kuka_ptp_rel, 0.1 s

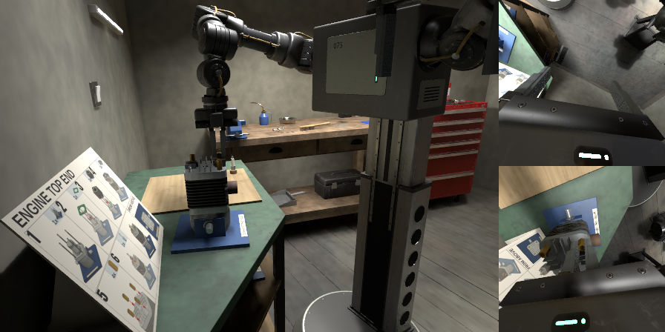R joints 107 14 -112 99 -70 14 108, 523 -118 224, 0 0 -100, -91 41 0, 12. L joints -31 140 36 101 -74 39 136, 485 407 427, 0 0 -100, 0 100 0, 110. Torso joints 853. Base. Camera 848 605 425, -48 -83 -30, -86 51 -4

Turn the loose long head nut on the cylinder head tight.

R: PTP_REL {A1 -0.05, A2 0.02, A3 0.03, A4 -0.06, A5 -0.05, A6 0.00, A7 1.00}
R: GRIP(0.0)
